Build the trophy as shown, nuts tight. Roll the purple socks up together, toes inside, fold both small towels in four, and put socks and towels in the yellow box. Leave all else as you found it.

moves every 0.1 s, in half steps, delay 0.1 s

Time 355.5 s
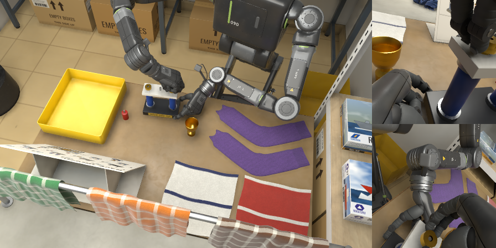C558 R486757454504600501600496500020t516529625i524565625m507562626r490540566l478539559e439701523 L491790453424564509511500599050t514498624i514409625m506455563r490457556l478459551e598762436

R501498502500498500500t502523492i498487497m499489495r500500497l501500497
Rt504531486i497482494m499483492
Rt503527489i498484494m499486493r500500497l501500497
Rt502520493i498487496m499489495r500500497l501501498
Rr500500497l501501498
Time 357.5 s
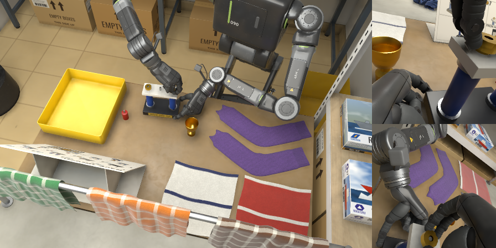C558 R486757454503600499589497454015t513531624i524562625m506560625r490543556l478542551e436699534 L491790453424564508511500599050t514498624i514409625m506455563r490457556l478459551e598762436

R503496501500506500500
hold
hold
R503496501498506501500t506528489i497484495m499487494
R503498501498516501500t507529488i497484494
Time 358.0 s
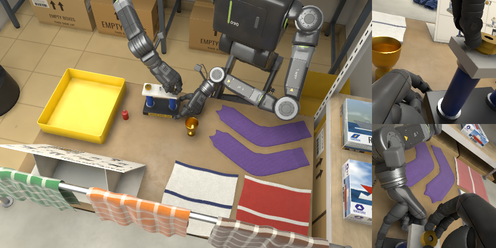C558 R486757454503600499587497450015t513531624i525562625m506560625r490543556l478542551e436699535 L491790453424564509511500599050t514498624i514409625m506455563r490457556l478459551e598762436

R503498501500526500500
R504498502500532500500
R504498502500538500500
R504498502501538502500e500480519
R504498502501538502500t506530487i496483494
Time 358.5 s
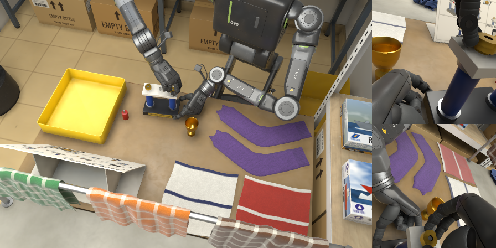C558 R486757454503600498571497430015t514531624i525562625m505560625r490543556l478542551e435697540 L491790453424564509511500599050t514498624i514409625m506455563r490457556l478459551e598762436

R504498502500536500500
R504498502500530500500e502482508
R503498501500522500500
R504498500500514500500
hold
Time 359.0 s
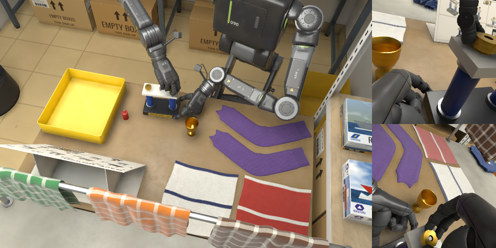C558 R486757454502600498552497414015t514531624i524563625m505560625r490543556l478542551e436693542 L491790453424564509511500599050t514498624i514409625m506455563r490457556l478459551e598762436

hold
hold
R503498501501506502500
R503498501501514502500
R504498500501526502500
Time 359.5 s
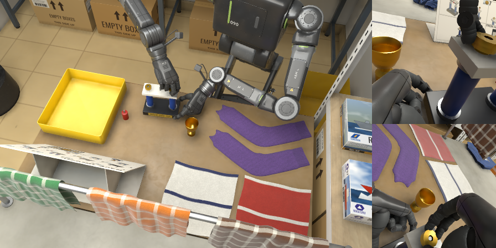C558 R486757454502600498548497412015t514531624i524563625m505560625r490543556l478542551e436692542 L491790453424564509511500599050t514498624i514409625m506455563r490457556l478459551e598762436

R504498500498534501500
R503498501498538501500
R503498501500538500500
R504498500501538502500e502494487
R504498500500536500500
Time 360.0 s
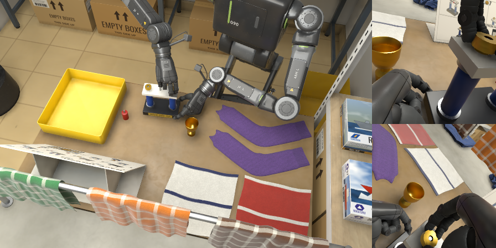C558 R486757454501600497521497402015t514531624i524562625m505560625r490543556l478542551e436691542 L491790453424564509511500599050t514498624i514409625m506455563r490457556l478459551e598762436

R504498500500530500500t508530487i497482493
R504498500500522500500
R504498500501514502500
hold
hold
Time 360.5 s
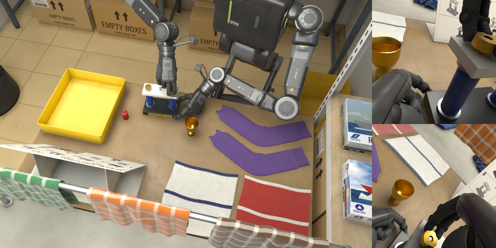C558 R486757454500600497501497400015t513531624i525562625m505560625r490543556l478542551e436691539 L491790453424564508511500599050t514498624i514409625m506455563r490457556l478459551e598762436

R503498501500500500500
Rt510531487
hold
R504498500500504500500
R504498500500510500500
R504498500500520500500
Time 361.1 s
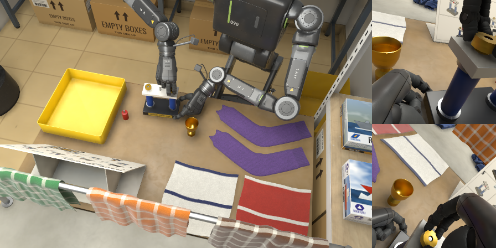C558 R486757454500600497499497400015t514531624i525562625m505560625r490543556l478542551e436691539 L491790453424564508511500599050t514498624i514409625m506455563r490457556l478459551e598762436

R504498500500530500500
R504496500500536500500e508492470
R504496500500538500500
R504498500501538502500
R503498498501540502500t510531487i496482492
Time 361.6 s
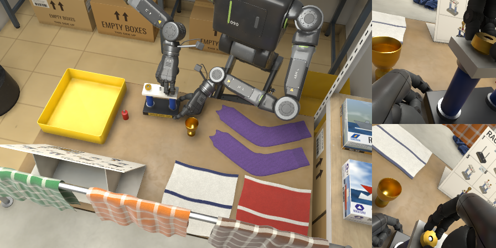C558 R486757454500600497473497404015t514531624i525562625m505560625r490543556l478542551e437690534 L491790453424564509511500599050t514498624i514409625m506455563r490457556l478459551e598762436

R503496498501536502500
R503496498498528501500
R503496498498518501500
R504496500500510500500
Rt513531486i496483493
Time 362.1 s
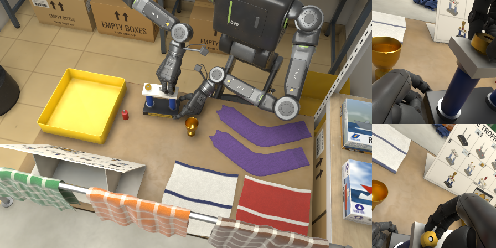C558 R486757454498600497452496413015t512531624i524561625m505560625r490543556l478542551e439690527 L491790453424564508511500599050t514498624i514409625m506455563r490457556l478459551e598762436

hold
hold
R503496498501508502500
R503496498501516502500
R503496498500526500500e515490467
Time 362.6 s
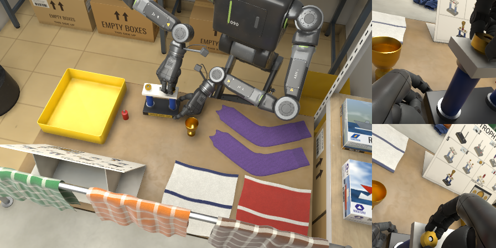C558 R486757454498600498448497414015t513530624i523561625m505560625r490543556l478542551e440690525 L491790453424564508511500599050t514498624i514409625m506455563r490457556l478459551e598762436

R503496498500534500500
R503496498498538501500
R503498498500540500500
R503496498500540500500
R503496498501540502500
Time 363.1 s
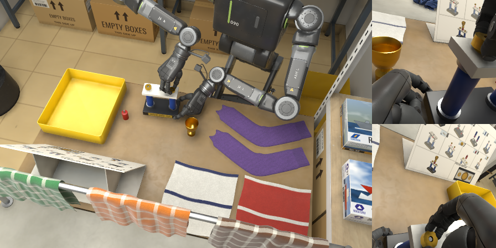C558 R486757454498600498426497432015t512530624i523561625m505560625r490543556l478542551e443689517 L491790453424564508511500599050t514498624i514409625m506455563r490457556l478459551e598762436

R503496498501534502500
R505496497500524500500t515532486
R503496498500514500500
hold
hold
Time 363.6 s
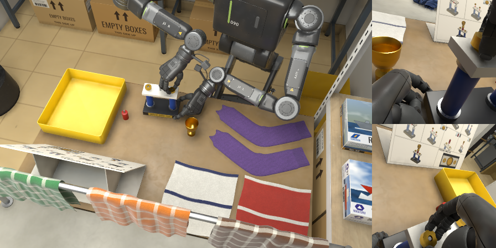C558 R486757455497600499414497449014t512531623i523562625m505558624r490543556l478542551e446689510 L491790453424564509511500599050t514498624i514409625m506455563r490457556l478459551e598762436

hold
R505496497500506500500
R505496497500512500500e507492489
R505496497500518500500
R504496495500522500500t517531486i497481492m501490495
R504496495500522500500
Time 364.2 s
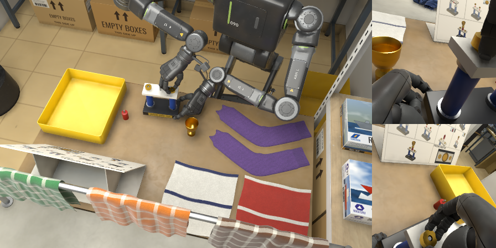C558 R486757455497600499410497456014t512531623i524562625m505558624r490543556l478542551e447689509 L491790453424564509511500599050t514498624i514409625m506455563r490457556l478459551e598763436

R505496497500518500500
hold
hold
hold
R504498495500508500500t518531486i496480492m499491496e507492491
R504498495500514500500e512486486
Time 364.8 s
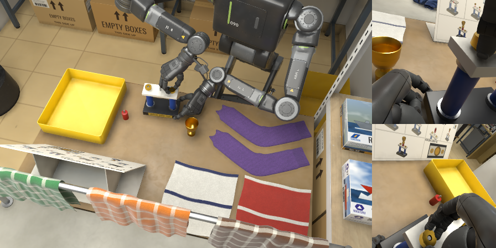C558 R486757455496600499407496464014t512532623i524562625m507558624r490543556l478542551e449689506 L491790453424564509512500599050t514498624i514409625m506455563r490457556l478459551e598763435

R504496495500520500500e518478483
R505498497500522500500
R505498497500522500500e518484483
R502496496500518500500 Lt500465496
hold
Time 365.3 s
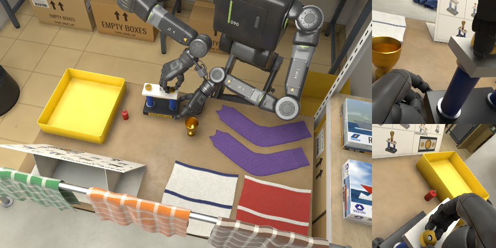C558 R486758455496600500403496477014t512532623i524563625m506558624r490543556l478542551e452686503 L491790453424564509512500599050t514497624i514409625m506455563r490457556l478459551e598762436

R502498496
hold
hold
R502498496500508500500
R502498496500516500500e510492489
R502498496500524500500e517482485
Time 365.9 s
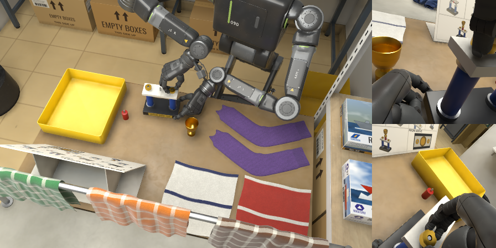C558 R486757455496600500402496483014t512531623i524563625m506558624r490543556l478542551e453685502 L491790453424564509512500599050t514497624i514409625m506455563r490457556l478459551e598762436

R504498495497528499500e524480481
R503498493498526501500t514526487m500496497
R501498495500520500500
R501498495500512500500t513524489i498476491
Lt497466496i505537496
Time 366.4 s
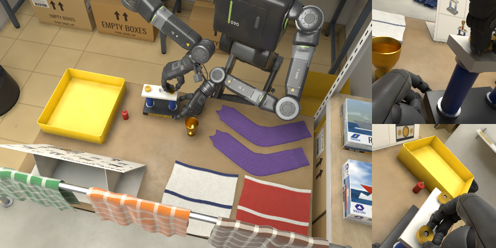C558 R487757455496600501400496501006t516536622i523565626m506548618r490543556l478542551e457682499 L491790453424564510512499599050t516497625i514409625m506455563r490457556l478459551e599762435

hold
Ri496475490m500500501
hold
Rt507512496i497487496
Rt499500500i498500500m500500499
Rt499499500i498501500m500501499
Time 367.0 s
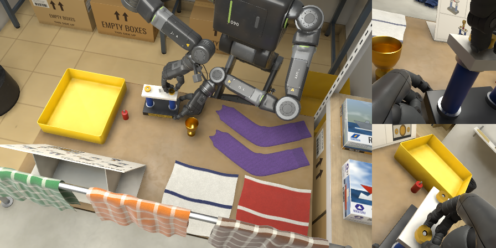C558 R486757455496600501400496503006t518535623i527565626m506548619r490543556l478542551e457682498 L491790453424564510512498599050t516496625i515408625m506455563r490457556l478459551e599762435

Rt501499500i499502500m500502500
Rt503499500i499502500m500503501
R500498496t503499500i500502500m500504501
Rt502492500i500507499m501515504r500499504l500500502
Rt501485500i499509499m501526506l500499503
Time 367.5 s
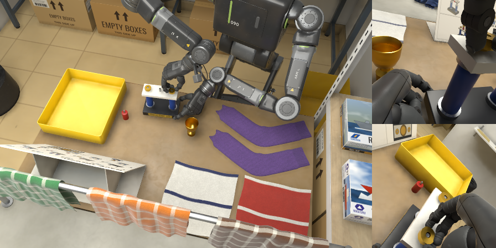C558 R487757455496600500400496503012t515531623i525568626m505549618r490543556l478542551e457682498 L491790453424564509511499599050t516497624i516408625m506455563r490457556l478459551e598762436

Rt500487501i499506500m501528507r500498507l501498506
Rt499494501i499502500m501531506
Rm500510502r500500503l500500503
Rm500505501r500500502l500500502
Rm500502501r500500502l500500502
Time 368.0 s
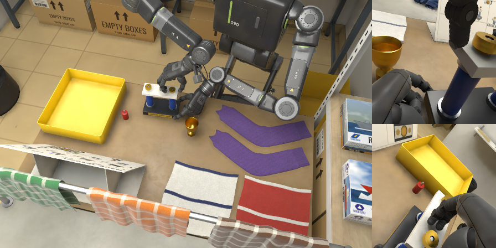C558 R487757454496600500400496503043t516518624i524576625m506577625r490541563l479540557e457682498 L491791453424564509511499599050t514497624i516408625m506455563r490457556l478459551e598763436

hold
Rr500500502
hold
Rm500502501
R499500503
R499496503l500499501e502486503 Lt501466496
R499490503m501502501e504474507
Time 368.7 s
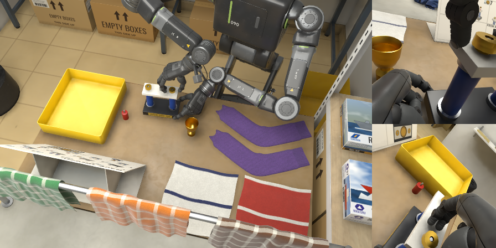C558 R487757454496600500400496503043t515518624i524575625m506576625r490541566l479540559e457682498 L491791453424564509511500599050t514497624i516408625m506455563r490457556l478459551e598763436

R499480503e509470507
R501472502m500499500e506468510
R503470501m499498499
R503474501m499498499
R501480502
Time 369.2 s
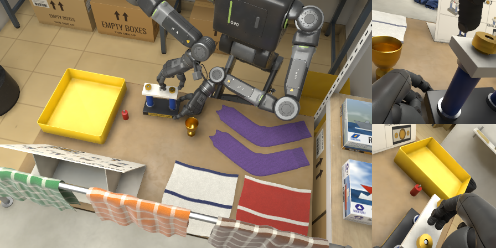C558 R486753454496600500400496503043t515518624i524576625m506577626r490541566l478539560e459675499 L491791453424564508511500599050t514497624i516408625m506455563r490457556l478459551e598763436

R501486502m500499500
Lt502466496i502537495
hold
hold
R501498502500492500500t500503500i500497500m500497500
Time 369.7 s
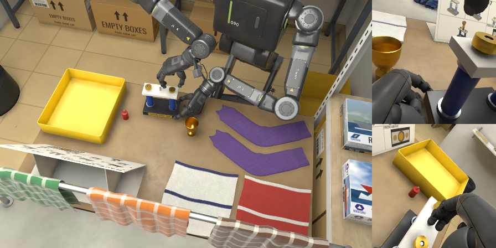C558 R486750454496600500400496503042t515518624i524576625m506575625r490541566l478539560e459674500 L491791453424564509511500599050t514497624i515409625m506455563r490457556l478459551e598763436

R501500502500482500500i500498500m500498500
R501502502500472500500t500514498i500494499m500494498r500500498l501501498
R501502502500468500500t499503500i500497500m500497500r500499500l501500500
R501502502500464500500t500509498i500494499m500494499r500500499l500500499
R502502503500464500500t500496501i500500501m500500501r500500501l500500501 Lt503465497
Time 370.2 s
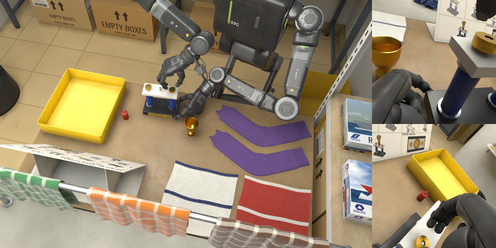C558 R486751454496600500401496483029t515526624i524570625m506570625r490540566l479539559e457674503 L491791453424564509511500599050t514497624i515409625m506455563r490457556l478459551e598763436

R502504503500464500500e482498525
R501504502500464500500
R499502503500464500500
R501502502500464500500
R501502502499464498500
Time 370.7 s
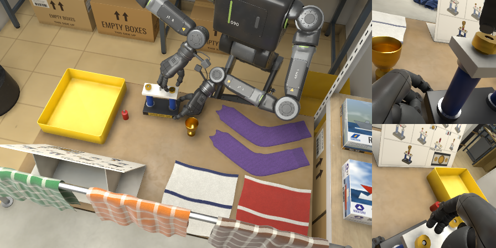C558 R486752454496600499412496454031t515524625i524571626m506570625r490541566l479539560e452674509 L491791453424564509511500599050t514497625i516409625m506455563r490457556l478459551e598762436

R501504502499462498500e479502536
R500504504500462500500
R502502503498464501500
R501502502500464500500
R501502502500464500500 Lt504465496
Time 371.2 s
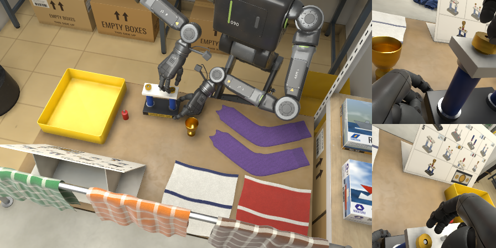C558 R486753454497600498431496428032t515524625i524571626m506570625r490541566l479539560e447676517 L491791453424564509511500599050t514497625i516409625m506455563r490457556l478459551e598762436

R501504502500464500500
R501504502499464498500
R501506502499464498500e485512537
R501508502500464500500
R501508502500464500500
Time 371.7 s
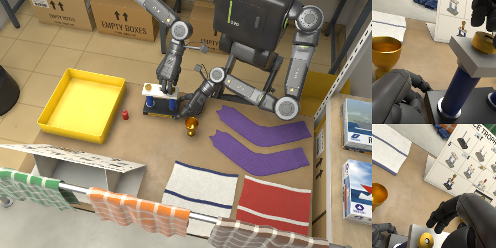C558 R486755454498600497456497410032t515523625i524571626m506570625r490541566l479539560e442679526 L491791453424564509511500599050t515497625i516409625m506455563r490457556l478459551e598762436

R501508502500468500500
R501508502500472500500
R503506501500478500500
R502502499499484498500
R500500500499490498500
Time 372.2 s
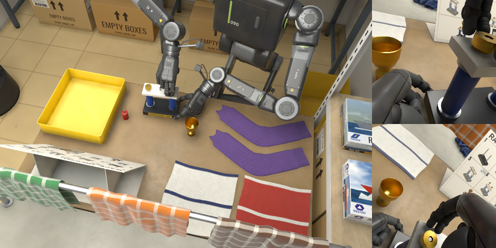C558 R486757454499600497480497402032t515523625i524571626m506570625r490541566l479539560e440682533 L491791453424564509511500599050t515497625i516409625m506455563r490457556l478459551e598762436

R501500502
hold
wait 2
Rt500506500i500493500m500495500
hold
Rt500506500i500493500m500495500
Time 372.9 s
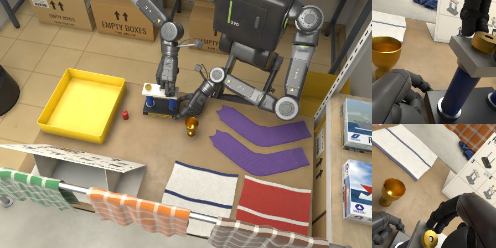C558 R486757454500600497483497402029t515525625i524569626m506569625r490541566l479539560e439683534 L491791453424564509511500599050t515497625i516409625m506455563r490457556l478459551e598762436

Rt500505500i500493500m500495500 Lt505465496i502536495
Rt500500499i500498500m500495500
Ri500498499m500495500
Rt500509498i499493498m500498499
Rt502522494i498487496m500493496r500500497l500500498
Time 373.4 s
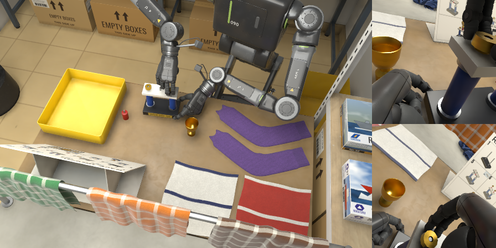C558 R486757454500600497483497402020t515527624i524563626m506562626r490541566l479539560e439683534 L491791453424564509512500599050t515497625i515409625m506455563r490457556l478459551e598762436

Rt503527492i498485495m500491495
Rt503525492r500500497l501500497
Ri497485495m499491496r500500497l501501497
hold
Rt503524491r500500497l500500498
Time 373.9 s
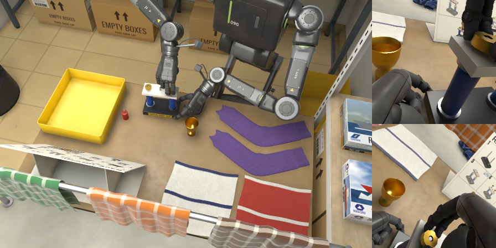C558 R486757454500600497483497402016t515530624i525562626m506561625r490540563l479539556e439683534 L491791453424564509512500599050t515497625i515409625m506455563r490457556l478459551e598762436

Rt504525491i497484494m500490495r500500497l500500498
hold
Rr499501497l500501498
R503498501498504501500
R503498501498510501500e504492491
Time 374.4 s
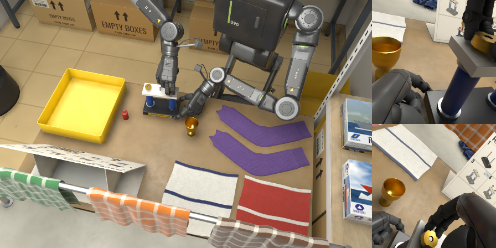C558 R486757454500600497483497402016t515530624i524562626m506561625r490541558l479541553e439683534 L491791453424564509512500599050t515497625i515409625m506455563r490457556l478459551e598762436

R503498501500516500500r500501498l500501498
R502498499501522502500
R502498499501526502500
R503498501500526500500t506528489i497483494m500488495r500501499
R503498501500526500500t508531487i497482493m500487494
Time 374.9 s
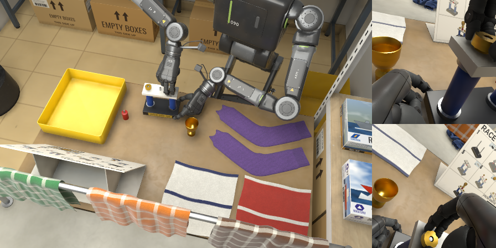C558 R486757454499600497467497406016t512531624i524561626m506561625r490542556l478542551e441681530 L491791453424564509512500599050t515497625i515409625m506455563r490457556l478459551e598762436

R501498502500524500500t509533486i497481493m499485493
R501498502500520500500t511532486
R501498502500516500500t512532486
hold
hold
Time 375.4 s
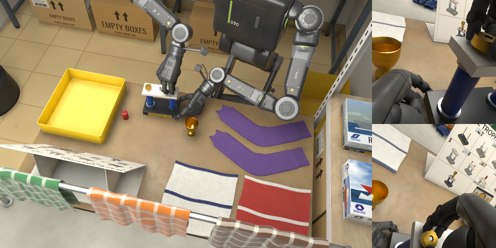C558 R486757455499600497451497413014t510532624i526560626m505561625r490543555l478542551e442681525 L491791453424564509512500599050t515497625i515409625m506455563r490457556l478459551e598762436

hold
R503498498t513531486i494481492
hold
R503496498498502501500
R503496498498506501500t514532486i494480492m500487494
R503498498501512502500
R503498498501518502500e512488477
R503498498500520500500t515532486i493479491
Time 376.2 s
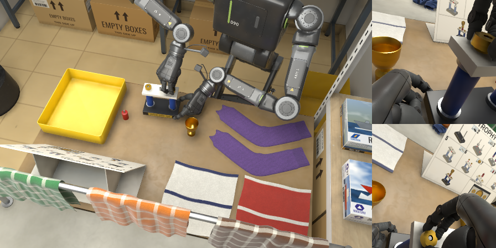C558 R486757455498600497448497415013t511532624i527561626m505559624r490543555l478542551e443681524 L491791453424564509512500599050t515497625i515409625m506455563r490457556l478459551e598762436

R503498498500518500500
R503496498500512500500
Rt518533485i498478491m501490494
Ri500477491m501496498
Rt512530486i499474489m501504502
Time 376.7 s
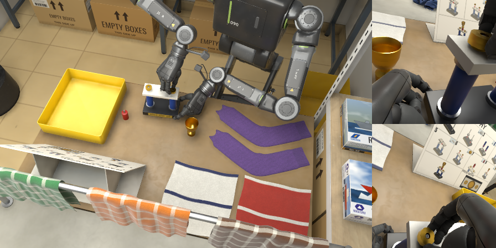C558 R485757455497600498438497422008t514534624i520564627m505550620r490543555l478542551e444680520 L491790453424564509511500599050t516497625i514409625m506455563r490457556l478459551e598762436

Rt511526488i498474490m500499500
Rt508520492i501479493 Lt501466496
Rt503506498i503492498m500499499
Rt498497501i498505501m500501500
Rt499496501i499506501m500503501
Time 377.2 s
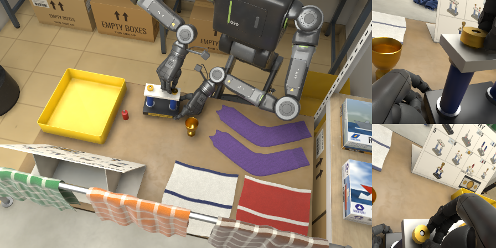C558 R485757455497600497437496422002t517538622i522561626m506549619r490543555l478542551e445679520 L491790453424564509511500599050t518497625i514408625m506455563r490457556l478459551e598762436

Rt500496501i500506501m500503501
Rt502498500i500502500m500504501
Rt502494500i500504499m501510502r500499502l500499501
Rt502488500i501506499m501518505r500499504
Ri502505498m501523506r500498507l501498505 Lt500466496i504537496
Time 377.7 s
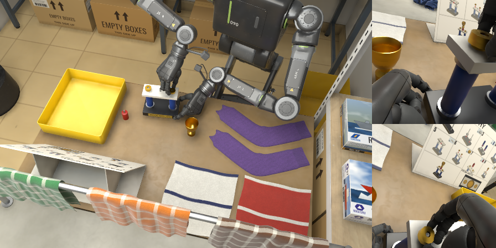C558 R485757455497600498437496422015t515531624i521569627m505552619r490542556l478541551e445680520 L491790453424564508511500599050t517497625i514408625m506455563r490457556l478459551e598763436

Rt500490501m502526506l501499504
Rt500497501i502499499m501521504 Lt497466496
Rt499500501i501498500m500502501r500500502l501499503
Rt500502500m499493500r500500502
Rm500491499r500500502
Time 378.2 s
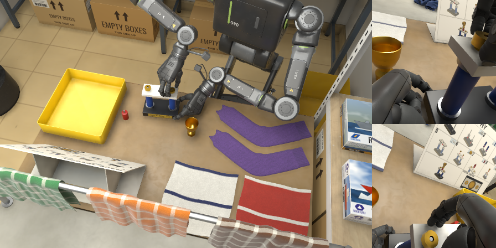C558 R486757454498600498438497422042t515520625i524573625m507581626r490540563l479539556e445680519 L491791453424564508511501599050t515497625i515408625m506455563r490457556l478459551e598763436

Rt500501500r500500502l500500502
Rm500498500
hold
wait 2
R503490501t500497500i500503500m500503500 Lt500483500i501519500
R503478501 Lt500501500i500501500
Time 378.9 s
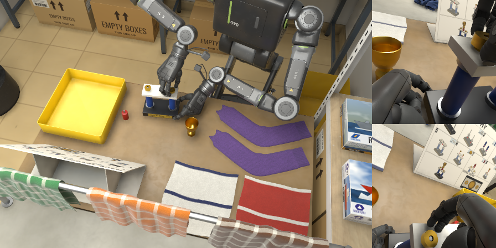C558 R486757454498600498438497422035t515522625i524572625m506572625r490540566l479539559e445680520 L491791453424564508510500599050t515497625i515408625m506455563r490457556l478459551e598763436

R503464501 Li500499500
R501456502 Lt500501500i500499500
R491456501500494500500 Lt500502500i500499500
R479464496500488500500 Li500499500
R461478493500476500500e481502558 Lt500506500i500495501m500501504r500502504l500501503
